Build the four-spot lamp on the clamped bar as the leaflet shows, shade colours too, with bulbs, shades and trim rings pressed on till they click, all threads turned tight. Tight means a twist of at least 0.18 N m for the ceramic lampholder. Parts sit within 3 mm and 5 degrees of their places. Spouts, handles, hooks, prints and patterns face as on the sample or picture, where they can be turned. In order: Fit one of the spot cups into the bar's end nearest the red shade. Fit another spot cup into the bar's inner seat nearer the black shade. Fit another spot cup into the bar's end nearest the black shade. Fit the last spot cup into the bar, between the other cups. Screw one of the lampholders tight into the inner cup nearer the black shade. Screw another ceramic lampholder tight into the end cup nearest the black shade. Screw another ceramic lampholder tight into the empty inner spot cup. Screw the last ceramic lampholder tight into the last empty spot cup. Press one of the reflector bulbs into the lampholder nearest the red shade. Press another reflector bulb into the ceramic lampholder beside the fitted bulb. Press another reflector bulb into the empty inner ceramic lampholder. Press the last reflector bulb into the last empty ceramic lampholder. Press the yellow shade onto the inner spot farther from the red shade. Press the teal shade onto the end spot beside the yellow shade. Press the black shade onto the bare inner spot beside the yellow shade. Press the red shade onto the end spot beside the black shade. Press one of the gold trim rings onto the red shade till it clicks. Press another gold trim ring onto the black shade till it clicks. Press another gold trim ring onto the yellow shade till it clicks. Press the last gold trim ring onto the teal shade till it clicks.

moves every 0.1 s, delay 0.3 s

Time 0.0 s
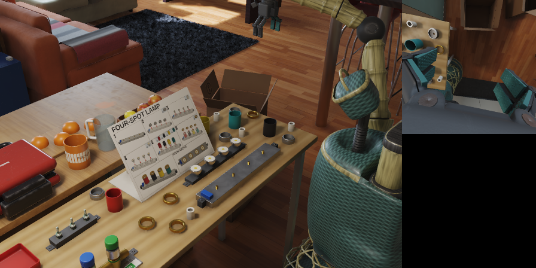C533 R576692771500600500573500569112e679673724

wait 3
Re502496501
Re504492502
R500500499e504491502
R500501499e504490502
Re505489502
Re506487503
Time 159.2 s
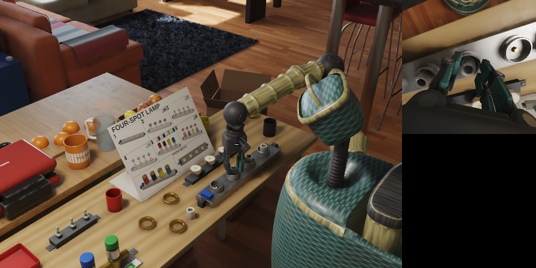C533 R531762603500600500411500454037e628695674

R500500499500447500500
R500500500500447500500e498512503
R500500500500448500500
R500500500500449500500e497511502
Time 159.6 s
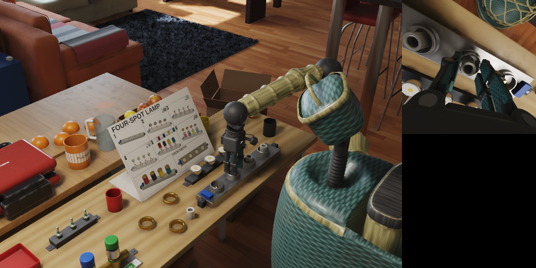C533 R531762603500600500470500404037e627699676

R500500499500458500463
R500501499500479499500
R499501499500494500500
hold
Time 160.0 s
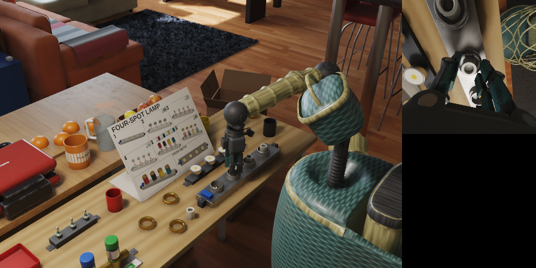C533 R531762603500600500541500409036e626704677

hold
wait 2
R499501499500522500500e500497499
R499501499500544500500
R499501499500552500500e501491498
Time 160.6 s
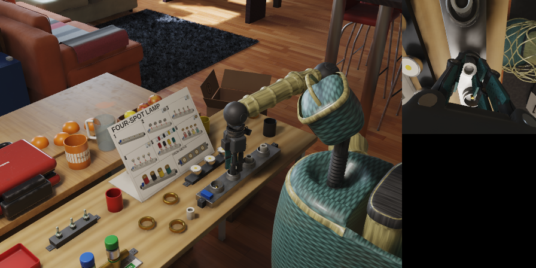C533 R531762604500600500546500411024e626704677

R499501499500552500500
R499500499500552500500e500491497
R499500499500552500500
R499500499500553500500e501490497
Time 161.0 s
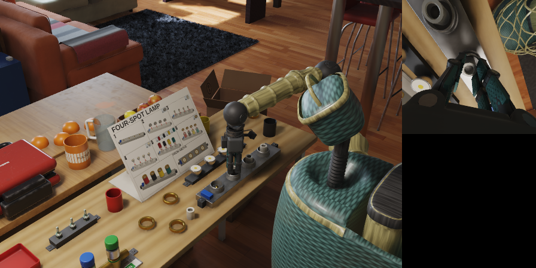C533 R531762604500600500488500401024e627700676

R499500499501553500500
R499500499501552500500e501489497
R499500499500552500500
R499500499500553500500e501488496
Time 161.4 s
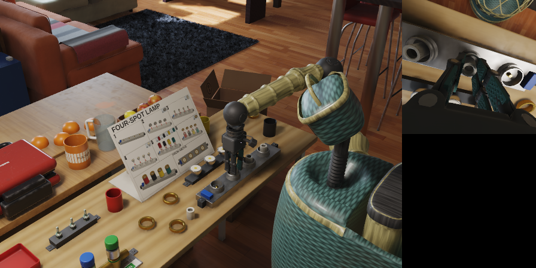C533 R531762604500600500422500437024e627696675

R499500499501553500500
R499500499500552500500e500488495
R499500499500552500500
R499500499500552500500e500488495
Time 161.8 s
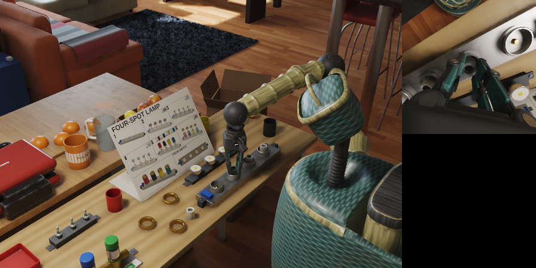C533 R531762604500600500400500510024e628690673

R499500499500552500500
R499500499501552500500e500488495
R499500499501552500500
R499500499500552500500e501486494
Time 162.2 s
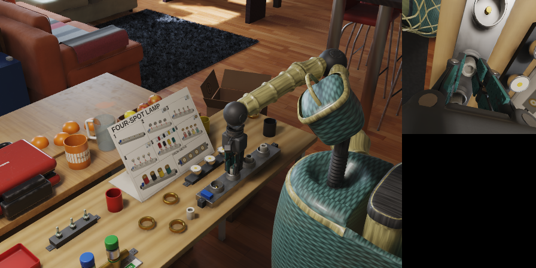C533 R531762604500600500435500576024e629685671

R499500499501553501500e501486494
R499500499501553501500
R499500499500553500500e500484492
R499499499500553500500
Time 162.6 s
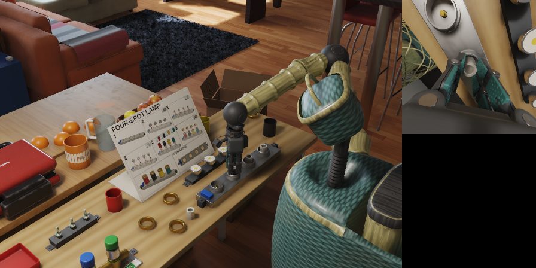C533 R531762604500600500507500600024e629680668

R499499499501554500500e500483491
R499499499501555500500
R499499499500554500500e499481489
R499499499500554500500e499480488
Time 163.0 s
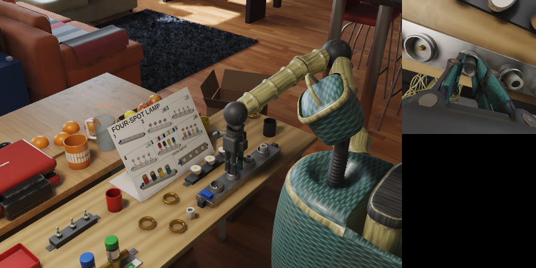C533 R531762603500600500576500565024e630673664

R499499499501554500500e499479487
R499499499501552500500
R499499499500541500500e499482488
R499499499500529500500
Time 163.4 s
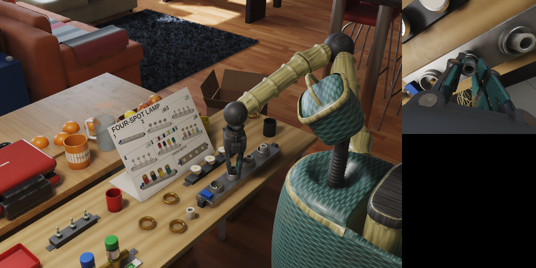C533 R531762603500600500599500489024e629664659

R499499499500517500500
R499499499500508500500
hold
hold
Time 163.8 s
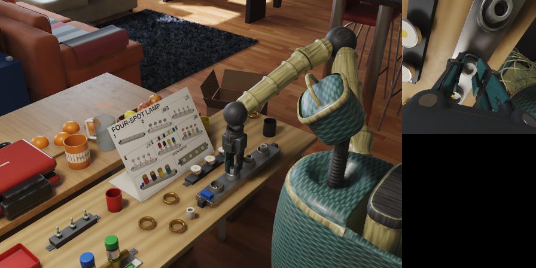C533 R531762603500600500581500442024e629658655

R499499499500504500517
hold
hold
hold
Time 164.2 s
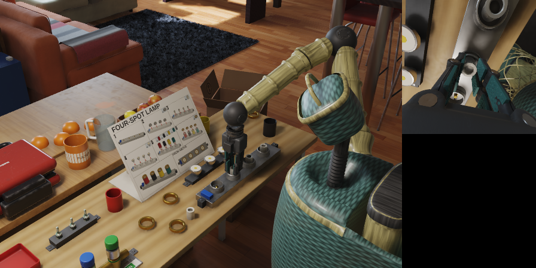C533 R531762603500600500580500440024e629658655

R500494499500500500500e503502501
R499484498500498500500e506500499
R495480494500493500500
R489484486500487500497
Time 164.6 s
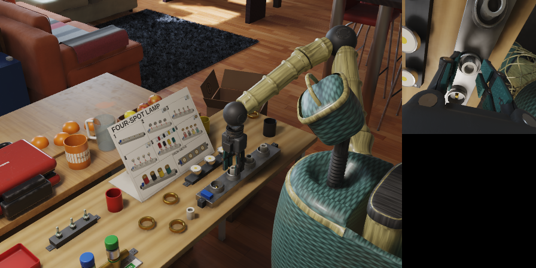C533 R531762603500600500579500439041e629658655

R484491480500483500500
R482497478500481500500e472498498
R482501478500481500500e469501500
R482503478499481500500e469501499
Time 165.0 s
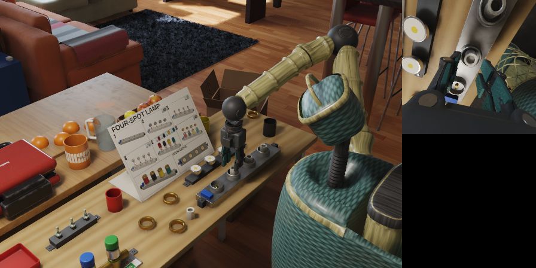C533 R528755599500600500587500450038e625655653

R482504478499481500500e470501497
R482504477500481500500e469502497
R482503477500481500500e469502496
R482503477500481500500e469503496
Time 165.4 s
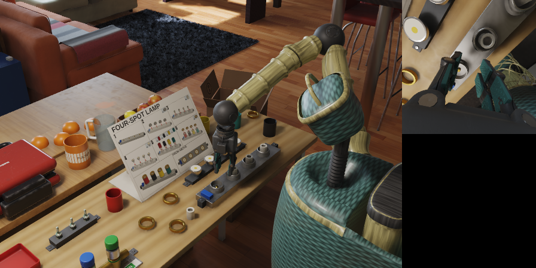C533 R520755589500600500597500477038e612655652

R482504477499481501500e470504496
R482504478499481501500e471504496
R482504478500482500500e470505494
R482503477500482500500e470506494
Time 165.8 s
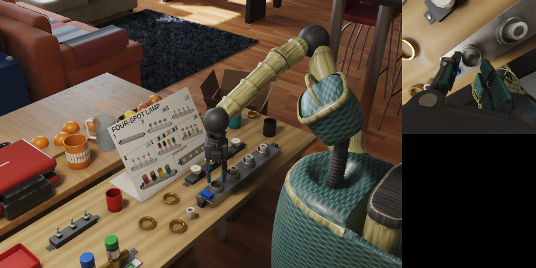C533 R512757579500600501600499506038e598656650

R482504477500481500500e471507494
R482503478500481500500e471506493
R483504478499481500500e471508493
R482503478499482500500e473507493
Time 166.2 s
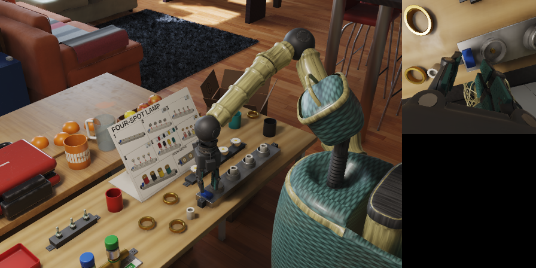C533 R504758570500600501594500534038e584659647

R483504478500482500500e473509492
R483504478500482501500e473509491
R485503481500485501500e478507492
R490502487500491500500
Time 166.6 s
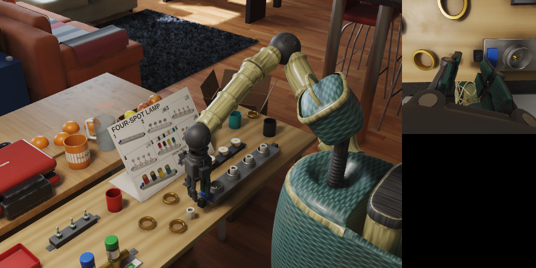C533 R497760560501600500581499559038e572662643

R495501493
R498500498499499500500
hold
hold
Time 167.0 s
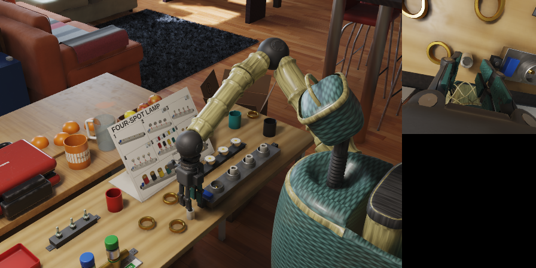C533 R492761553501600501569499573038e564664639

hold
R501507499
R501514500
R500518500e493506501
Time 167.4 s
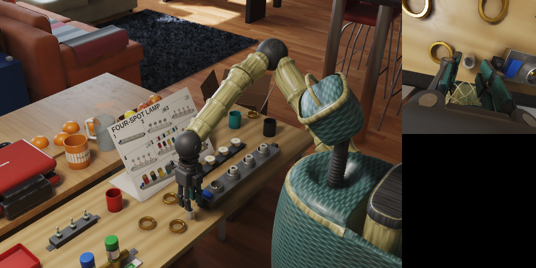C533 R491761553501600500568500573038e564664640

R500517500e493507501
R500514499500500501500e495506501
R500509499e497504500
R501504500e498502500
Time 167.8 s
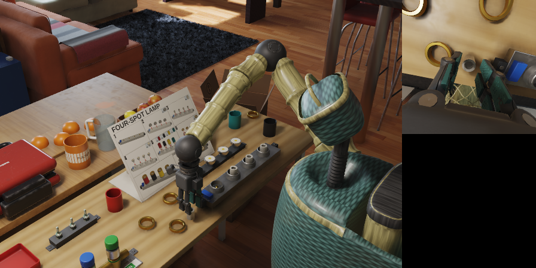C533 R491767553501600500568500573038e562667640

hold
hold
R500500500500500500462
hold
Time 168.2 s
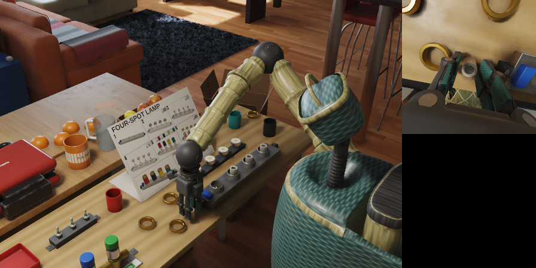C533 R492770553500600500569500573038e561668640

hold
hold
hold
hold
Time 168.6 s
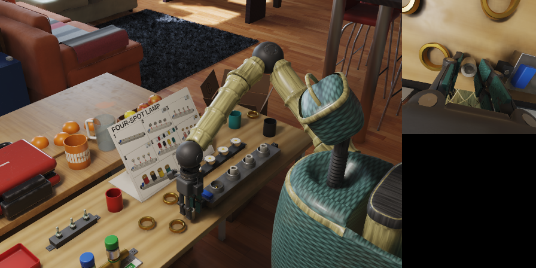C533 R492770553500600500569500573025e561668640

hold
hold
R500501500
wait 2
R500490501501498500500
R501479503501494500500e510495502
R504471507500489500500e517497509
R507470514500485500500e522500514
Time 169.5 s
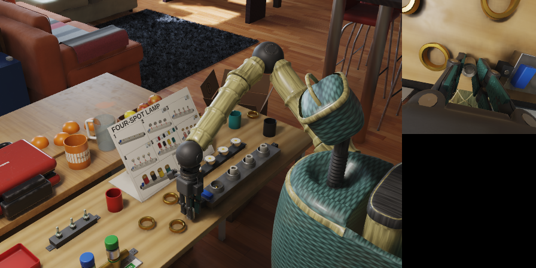C533 R492769553500600500568500574024e562667640

R511475523500483500500e527504519
R515483527500482499500e530508523
R517490531500482499500e531511524
R517495532500482499500e531514524
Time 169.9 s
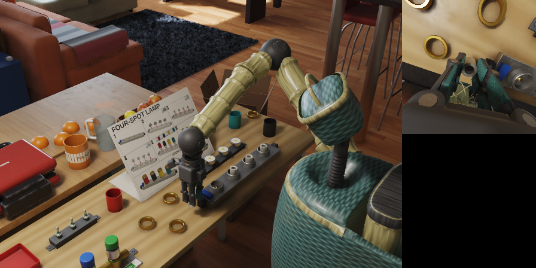C533 R495757559499600500551500586024e571667646

R517498532500483499500e531515523
R517499532501483500500e532515521
R515499529501484500500e529514517
R513498524500487499500e525512514
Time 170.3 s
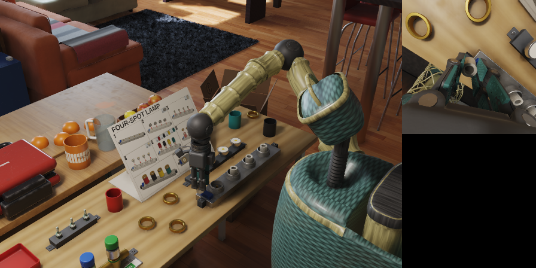C533 R502754573500600500526500597024e585673657

R509498517500492499500e517507509
R505499510501496500500e510503505
R502500503
R501500501
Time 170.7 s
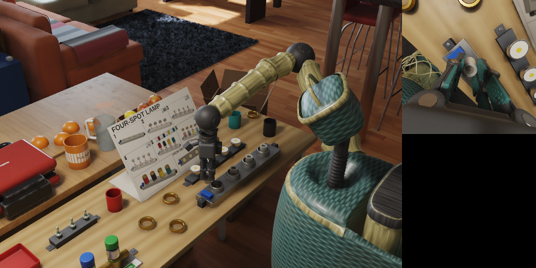C533 R507753584500600500507500600024e596678663

hold
R499500499
R500500499
R508503498
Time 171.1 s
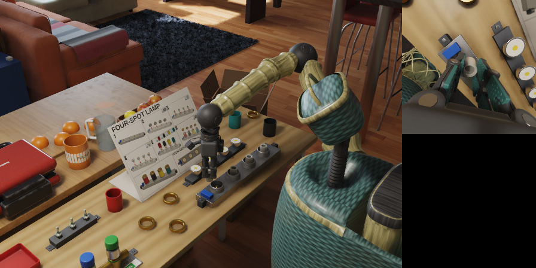C533 R508754585500600501506499600024e597678664

R516506498
R516508499
R513509499
R507510499e502508504
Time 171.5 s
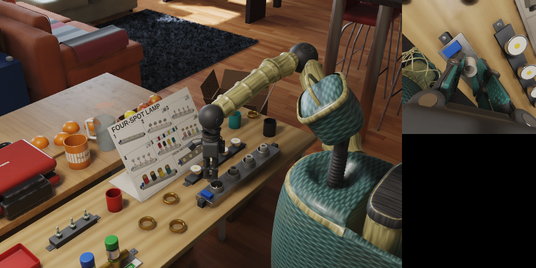C533 R511755585500600501506499600024e599678664

R503511499e498508503
R500512499
R500510499
R500506499
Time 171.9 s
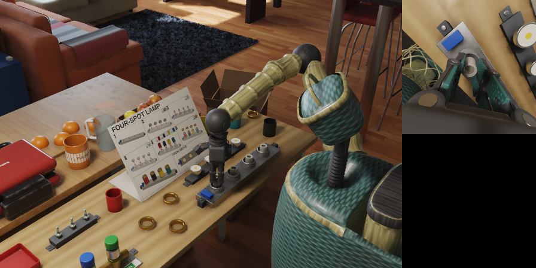C533 R515760584500600501506499600024e601681666

hold
hold
R499503499500519500500e500496498
R499503499500539500500
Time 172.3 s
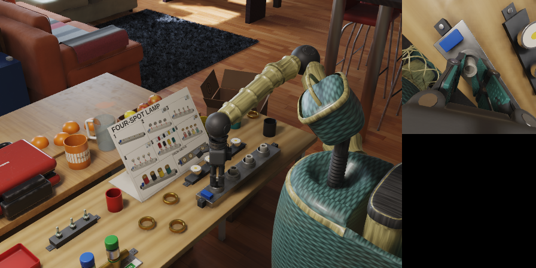C533 R515762584500600501506499600024e600681666

R499503500500546500500e502485493
R499503500500546500500
R499503500500547500500e501484492
R500502500500547500500
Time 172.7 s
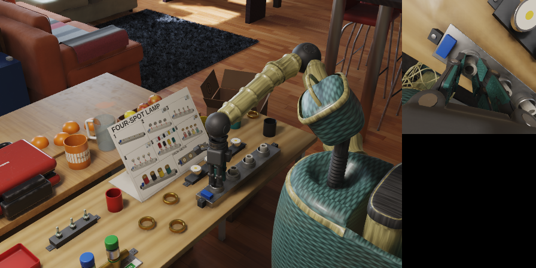C533 R515762584500600501549500587024e601677664

R500502500500547500500e501483491
R500502500500547500500
R500502500500547500500e502482489
R500502500500547500500
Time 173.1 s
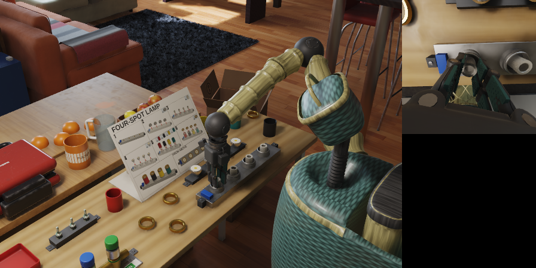C533 R515762584500600500593500536024e601669660

R500502501500547500500e502481486
R501502500501544500500e501482487
R500502500501528500500
hold
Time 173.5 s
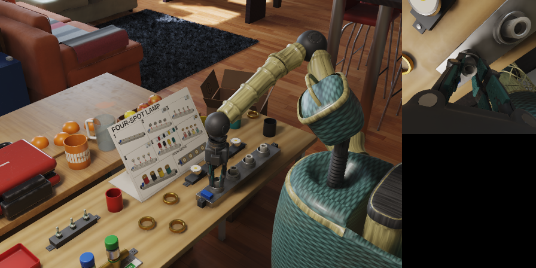C533 R515762584500600500595500468024e603661654

hold
hold
R501502500501500500512
hold
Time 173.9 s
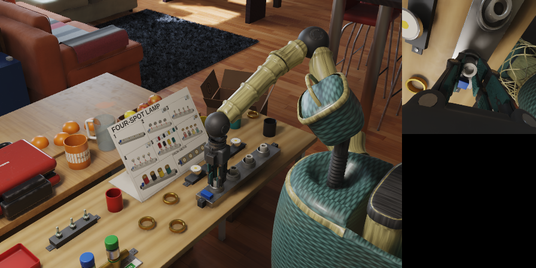C533 R515762584500600500584500446024e603658652

hold
hold
R499498500500496500500
R500496500500489500500
R500497500500476500500e501511509
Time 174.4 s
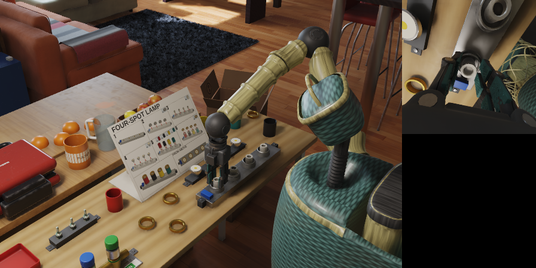C533 R515763584500600500584500446037e602658652

R500499499500460500500e499519514
R500500500500451500500e498523516
R500500500500448500500e498524516
R500500500500448500500
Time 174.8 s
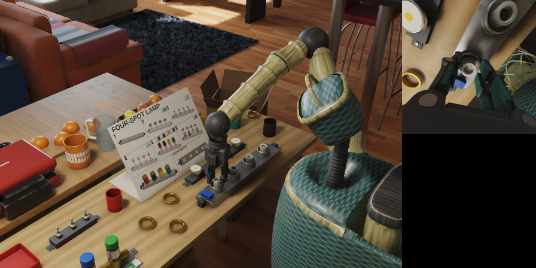C533 R515761584500600500596500470036e603662655

R500501500500448499500e497522512
R500500499500447499500e496523512
R499500499500447500500e496522511
R499500500500447500500
